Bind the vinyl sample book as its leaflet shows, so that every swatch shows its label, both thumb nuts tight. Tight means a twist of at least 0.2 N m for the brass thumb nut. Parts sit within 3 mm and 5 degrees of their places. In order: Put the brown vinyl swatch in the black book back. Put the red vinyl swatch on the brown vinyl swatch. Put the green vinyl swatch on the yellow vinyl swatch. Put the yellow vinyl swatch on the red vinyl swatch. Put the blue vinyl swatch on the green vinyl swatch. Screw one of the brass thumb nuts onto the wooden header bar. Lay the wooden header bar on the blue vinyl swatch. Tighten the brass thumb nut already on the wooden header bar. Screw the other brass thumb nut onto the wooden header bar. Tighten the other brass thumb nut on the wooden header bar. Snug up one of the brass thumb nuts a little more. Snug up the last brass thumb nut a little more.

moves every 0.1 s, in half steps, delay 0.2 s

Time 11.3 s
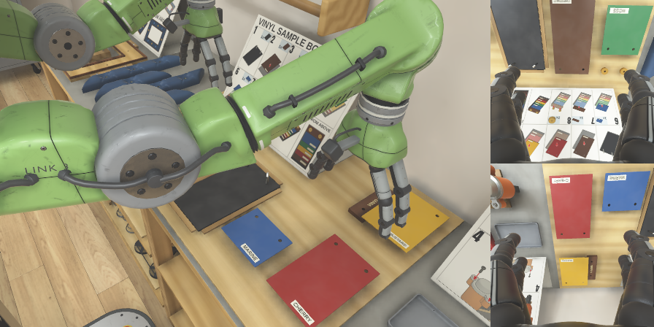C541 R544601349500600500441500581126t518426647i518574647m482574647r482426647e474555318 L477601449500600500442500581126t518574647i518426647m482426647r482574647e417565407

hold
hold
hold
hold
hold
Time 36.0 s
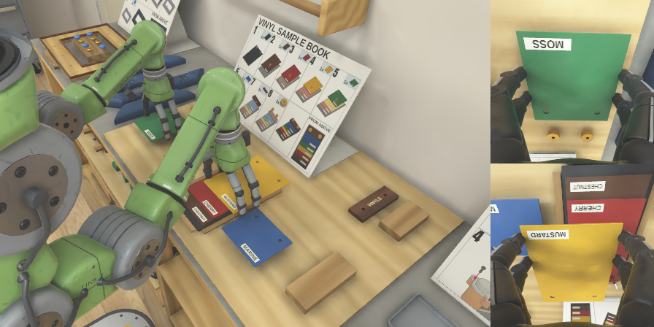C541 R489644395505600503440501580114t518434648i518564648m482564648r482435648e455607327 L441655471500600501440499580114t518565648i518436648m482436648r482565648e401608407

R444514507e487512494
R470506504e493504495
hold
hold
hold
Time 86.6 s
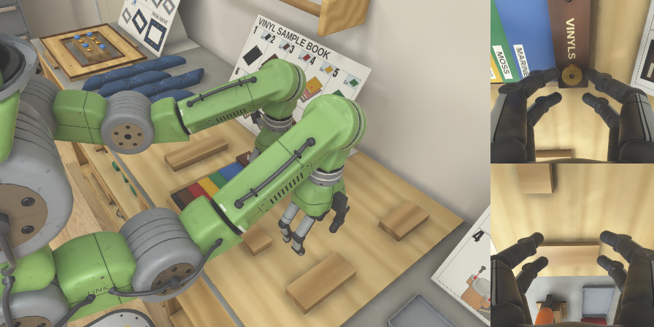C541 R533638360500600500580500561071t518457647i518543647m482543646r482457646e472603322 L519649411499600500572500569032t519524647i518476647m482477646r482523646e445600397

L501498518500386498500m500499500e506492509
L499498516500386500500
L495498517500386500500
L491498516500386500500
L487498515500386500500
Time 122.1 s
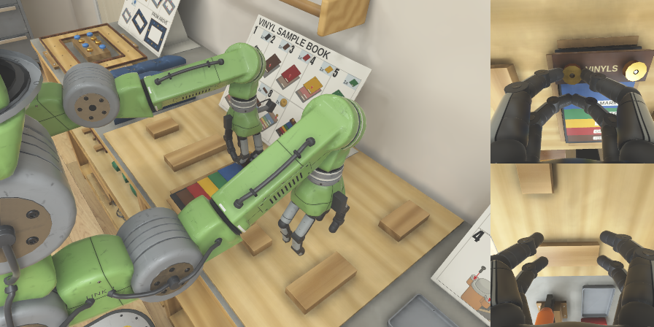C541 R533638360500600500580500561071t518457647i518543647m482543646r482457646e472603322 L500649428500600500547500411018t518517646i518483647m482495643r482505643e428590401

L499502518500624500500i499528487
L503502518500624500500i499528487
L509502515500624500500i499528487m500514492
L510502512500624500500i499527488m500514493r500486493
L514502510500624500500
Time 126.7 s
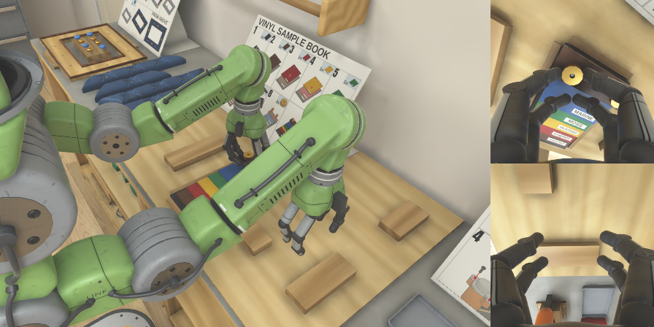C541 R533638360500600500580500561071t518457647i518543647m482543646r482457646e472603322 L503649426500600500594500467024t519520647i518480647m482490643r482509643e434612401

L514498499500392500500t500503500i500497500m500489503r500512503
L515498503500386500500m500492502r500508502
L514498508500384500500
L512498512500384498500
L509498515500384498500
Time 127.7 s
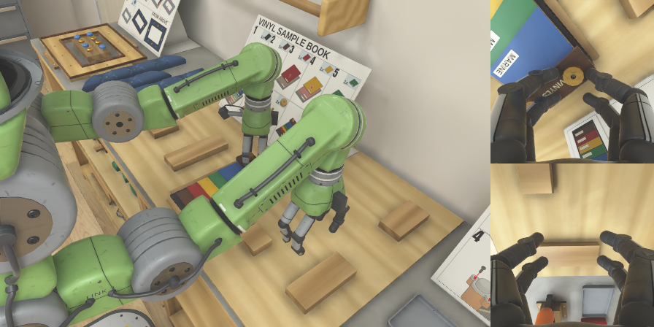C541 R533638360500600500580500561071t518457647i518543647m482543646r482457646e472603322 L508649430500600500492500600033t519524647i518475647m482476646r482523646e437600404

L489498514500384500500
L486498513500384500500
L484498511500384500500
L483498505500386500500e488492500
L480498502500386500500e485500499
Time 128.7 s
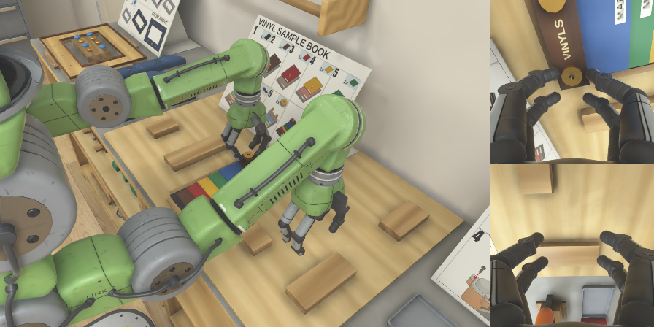C541 R533638360500600500580500561071t518457647i518543647m482543646r482457646e472603322 L502649434500600500411500454033t519524647i518475647m482476646r482523646e431593404

L489498486500384500500e493506493
L493498483500384500500e495500493
L495498483500386500500e497504493
L499498484500398500500e501500494
L499500486500416500500e504500497
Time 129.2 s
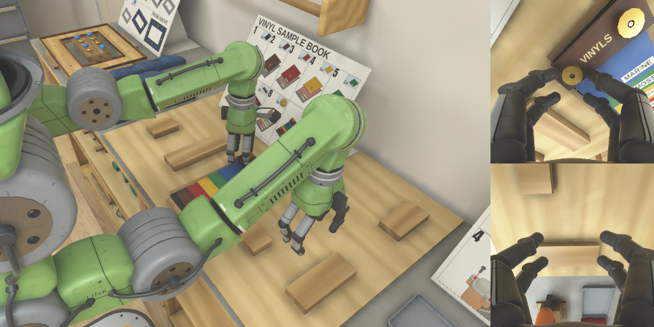C541 R533638360500600500580500561071t518457647i518543647m482543646r482457646e472603322 L500649430500600500505500400033t519524647i518475647m482476646r482523646e428593401

L500500492500450500500e504500499
hold
hold
L498498498500500500500
hold
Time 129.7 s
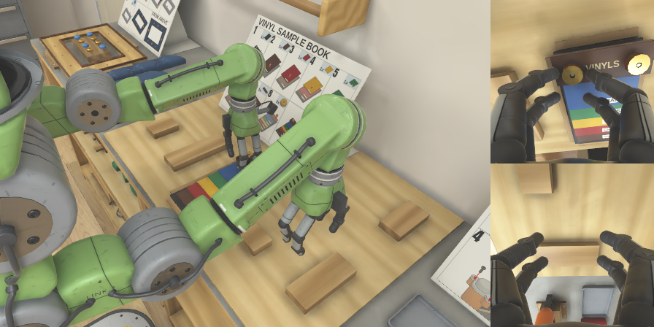C541 R533638360500600500580500561071t518457647i518543647m482543646r482457646e472603322 L500649428500600500543500410033t519524647i518475647m482476646r482523646e428593401

hold
L498496500t500496499i500505499m500503500r500497500
Lt500490499i500510499m500508500r500492500
L498496500t500497499i500505498m500504499r500497499
L498498500t500490497i500516495m500516495r500485495
L498498500500502500500t500481491i500528486m500527487r500473487
L498498500500508500500t500474488i500536481m500533482r500467482
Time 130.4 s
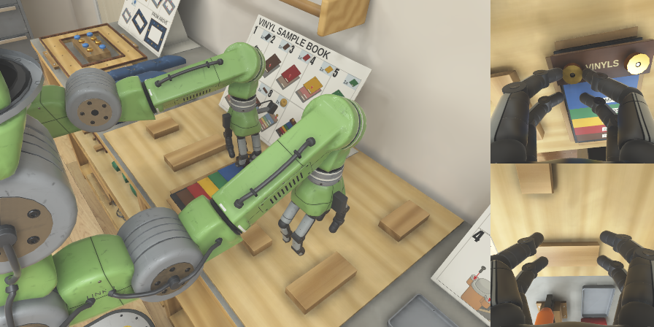C541 R533638360500600500580500561071t518457647i518543647m482543646r482457646e472603322 L500649428500600500543500410022t519519646i518481646m482482646r482518646e428593401

L497498505500534500500i500534481m500523487r500477487
L496498509500566498500t500474488i500536481m500522488r500478488
L497498515500594498500
L499498516500610500500i500536480
L503498516500616500500
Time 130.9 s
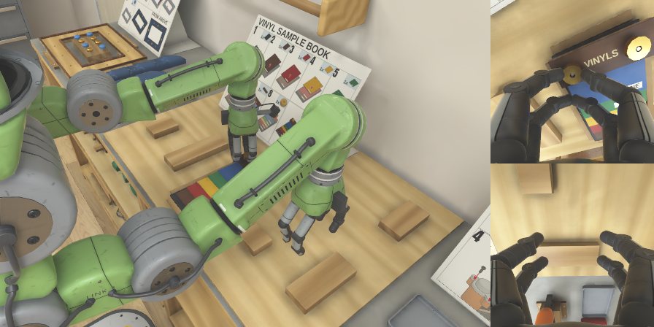C541 R533638360500600500580500561071t518457647i518543647m482543646r482457646e472603322 L499649430500600499502499400017t519516646i518483646m482495641r482505641e428594402

L507498515500616500500t499476488i500535481r500479488
L510500512500616500500m500520488r500480488
L512500510500616498500i500534482
L514498508500616498500t500477489i500533483m500519489r500481489
L515498503500616500500
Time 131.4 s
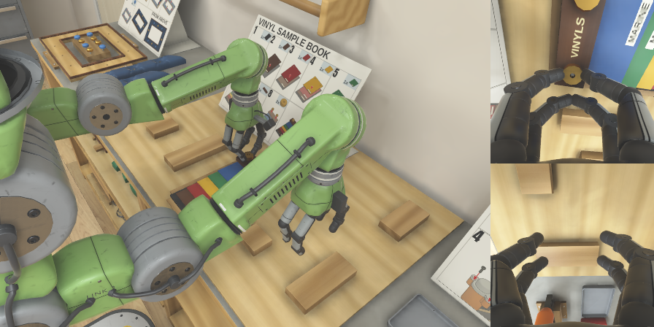C541 R533638360500600500580500561071t518457647i518543647m482543646r482457646e472603322 L502649434500600500415499447017t518517646i518483646m482495642r482505642e432598404

L516498499502618500500
L516498497500618498500
L515498493500616500500
L512500490500616500500
L510500486500616500500
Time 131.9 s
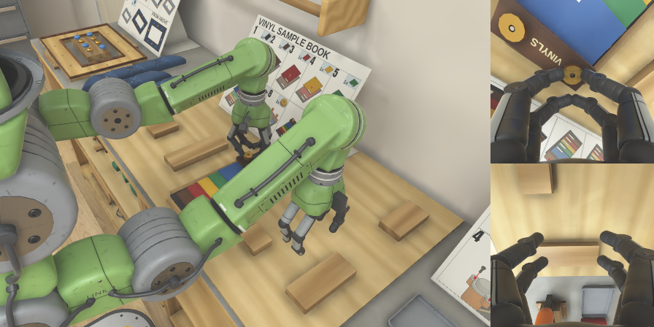C541 R533638360500600500580500561071t518457647i518543647m482543646r482457646e472603322 L506649434500600500407500537017t518517646i518483646m482495642r482505642e435600405

L507498484500616498500
L505498483500616500500
L501500482500618500500
L496500480500618500500
L492500481500616500500
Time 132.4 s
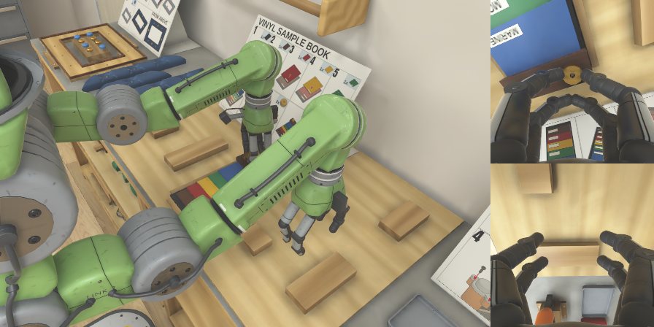C541 R533638360500600500580500561071t518457647i518543647m482543646r482457646e472603322 L509649430500600500496500600017t518517646i518483646m482495642r482505642e438604404

L491500483500616500500
L487500486500616500500
L484498489500616500500
L482498491500616500500
L481500496500616500500
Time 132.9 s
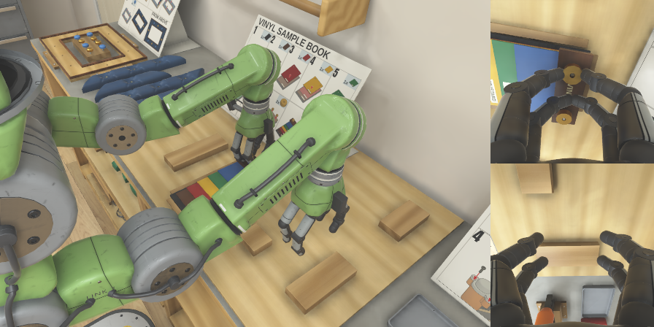C541 R533638360500600500580500561071t518457647i518543647m482543646r482457646e472603322 L506649426500600500584500554017t518517646i518483646m482495642r482505642e436609402

L481500497498614500500
L482500501498604500500
L484500503500588500500
L490500502500554500500
Lt500478489i499532483m500518489
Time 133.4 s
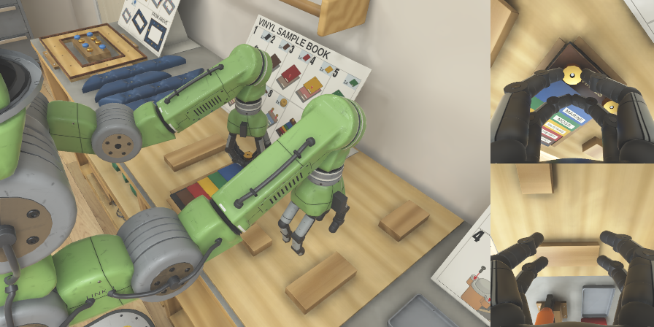C541 R533638360500600500580500561071t518457647i518543647m482543646r482457646e472603322 L502649426500600500593500463017t518517646i518483646m482495642r482505642e434613402

hold
L498498500500500500500
Lt500483493i499525489m500514493r500486493
Lt500494498i500509497m500505498r500495498
Lt500501500i500499500m500499500r500501500
L498500498500498500500t500501500
L500500498500492500500t500502500i500499500m500499500r500501500
L504500497500464500500t500502500i500499500m500498500r500502500
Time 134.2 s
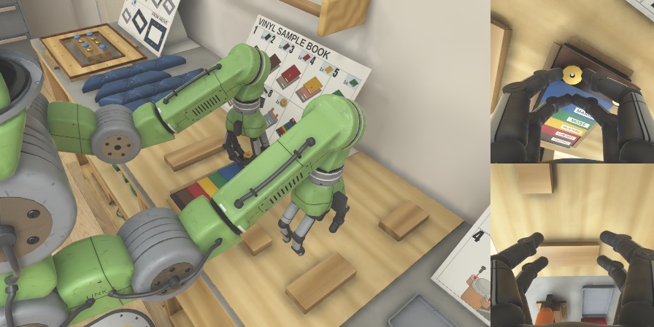C541 R533638360500600500580500561071t518457647i518543647m482543646r482457646e472603322 L502649426500600500589500454021t518518646i518481646m482493642r482507642e434614402

L509498496500430500500t500505500i500496500m500493501r500507501
L514498497500400500500t500505500i500494500m500488502r500512502
L516498501500384500500t500503500i500496500m500488503r500512503
L515498505502378500500i500499500m500490503r500510503
L514498508502378500500m500494502
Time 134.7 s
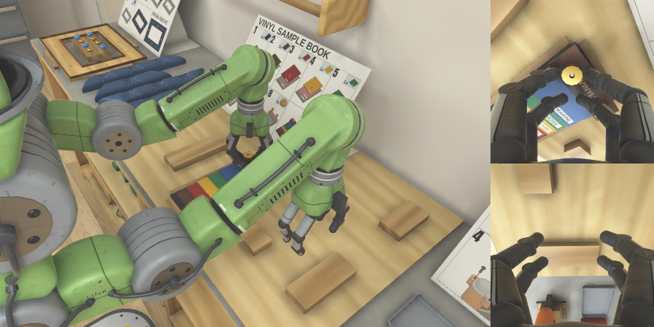C541 R533638360500600500580500561071t518457647i518543647m482543646r482457646e472603322 L504649426500600500600501508031t518524646i518476646m482485644r482515644e435611402

L512498510500378498500r500504501
L509496515500378498500m500498501
L505496517500376500500
L501498518502376500500
L497498519502378500500
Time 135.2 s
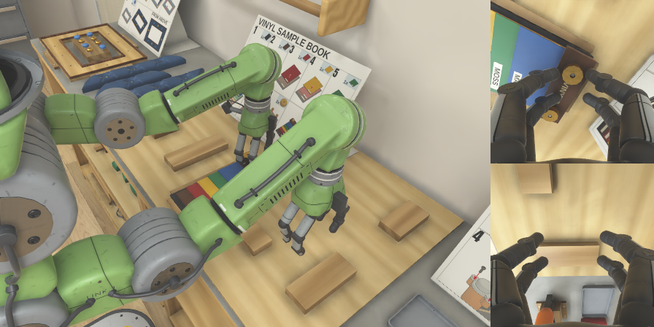C541 R533638360500600500580500561071t518457647i518543647m482543646r482457646e472603322 L508649429500600500527500596032t518524646i518476646m482477647r482524646e437603403

L493498518500378500500
L491498516500376500500
L487498515500376500500
L484498511500378500500
L481498508500378500500
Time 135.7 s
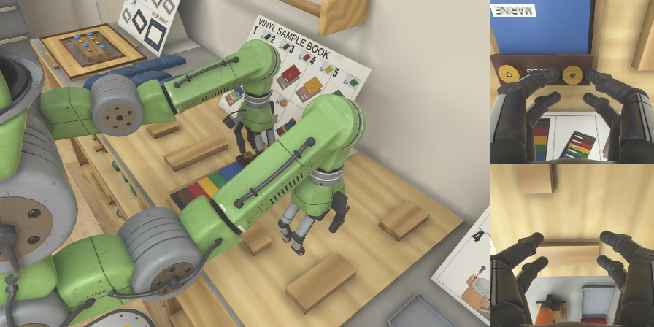C541 R533638360500600500580500561071t518457647i518543647m482543646r482457646e472603322 L507649433499600500426499567031t518524646i518476646m482476647r482524646e436597405

L480498504500378500500
L478498500500376500500
L479498496500376500500
L480498492500378500500e484496493
L484498489500378500500e486502492
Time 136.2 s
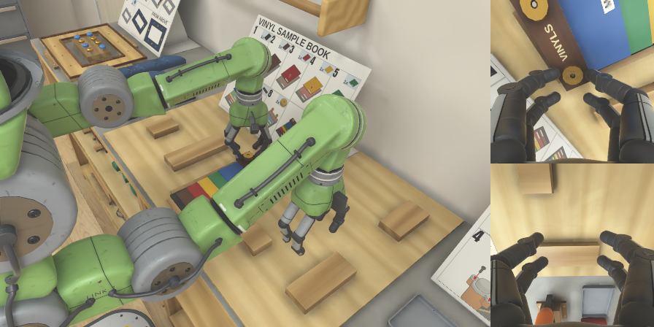C541 R533638360500600500580500561071t518457647i518543647m482543646r482457646e472603322 L502649434500600500406500465031t518524646i518476646m482476647r482524646e431592404

L487500484500378500500e488506492
L491498483500376500500e492500491
L492500481500378500500e494504491
L497498482500388500500e498502492
L499500484500406500500e501504496
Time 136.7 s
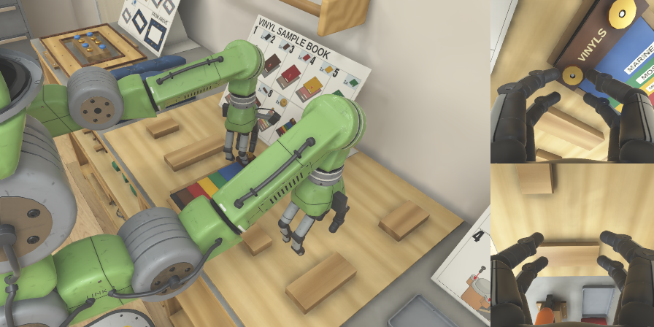C541 R533638360500600500580500561071t518457647i518543647m482543646r482457646e472603322 L500649431500600500489500401031t518524646i518476646m482476647r482524646e428593402

L498498490500444500500e504502497
L497498496500478500500
hold
hold
Lt500499501i500502501m500503500r500498501
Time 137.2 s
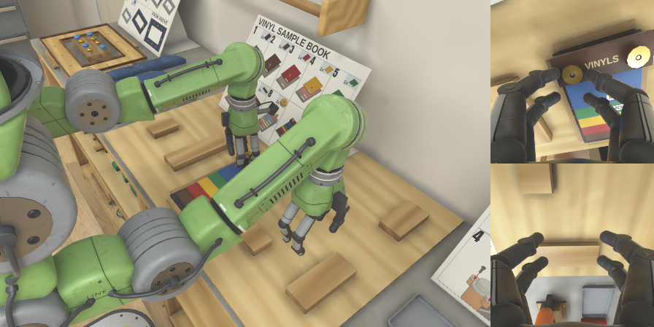C541 R533638360500600500580500561071t518457647i518543647m482543646r482457646e472603322 L500649429500600500533500406031t518524646i518476646m482476647r482524646e428593401

L498500500t500493501i500508501m500509500r500493501
L498500500498502500500t500494500i500505500m500502499r500495500
Lt500492497i500512496m500512496r500488496
Lt500483493i500525489m500525489r500476489
L498500500500506500500t500475488i500536480m500536481r500466481
L497498505502536500500t500474487i500537479m500529483r500472484
